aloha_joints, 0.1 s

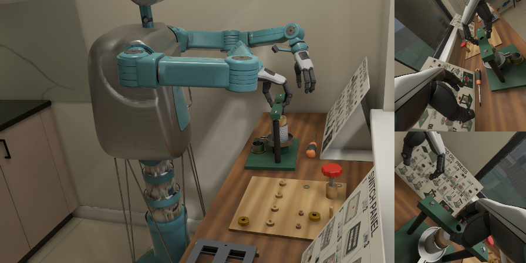R joints 89 9 -91 105 43 -101 103, 472 14 207, 7 -2 -100, 98 -18 7, 25, tips 15 27 124, 24 68 125, 5 68 125. L joints 78 36 -65 67 97 -71 -46, 587 190 202, 0 0 -100, -33 94 0, 58, tips 15 -10 125, 24 -83 125, 7 -83 126. Torso joints 339. Base. Camera 380 -1303 680, -14 91 -39, 99 10 -12
[1.362, 0.626, -1.130, 1.178, 1.695, -1.236, -0.806, 0.60, 0.015, -0.010, 0.125, 0.024, -0.083, 0.125, 0.007, -0.083, 0.126, 1.549, 0.153, -1.594, 1.841, 0.747, -1.766, 1.806, 0.27, 0.015, 0.027, 0.124, 0.024, 0.068, 0.125, 0.005, 0.068, 0.125, 0.339, 0.000, 0.000, 0.000]

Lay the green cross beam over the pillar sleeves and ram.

[1.362, 0.629, -1.130, 1.183, 1.694, -1.235, -0.804, 0.61, 0.015, -0.010, 0.125, 0.024, -0.082, 0.125, 0.007, -0.083, 0.126, 1.536, 0.153, -1.617, 1.836, 0.728, -1.748, 1.820, 0.11, 0.020, 0.065, 0.106, 0.020, 0.047, 0.118, 0.005, 0.050, 0.117, 0.339, 0.000, 0.000, 0.000]
